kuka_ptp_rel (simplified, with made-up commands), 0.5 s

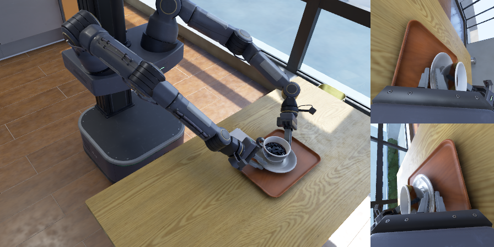R joints -4 98 14 38 44 15 -29, 724 109 30, 52 62 -59, -9 -64 -76, 14. L joints 42 100 77 34 -48 47 -17, 730 264 30, 55 -60 -58, 2 -68 73, 15. Torso joints 314. Camera 1068 -629 945, -52 50 -69, 66 75 5

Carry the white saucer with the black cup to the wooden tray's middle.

R: PTP_REL {A1 1.53, A2 -5.62, A3 1.11, A4 9.64, A5 -0.50, A6 -3.68, A7 -1.49}
L: PTP_REL {A1 3.26, A2 -3.49, A3 -3.20, A4 7.14, A5 -1.86, A6 -1.43, A7 4.57}
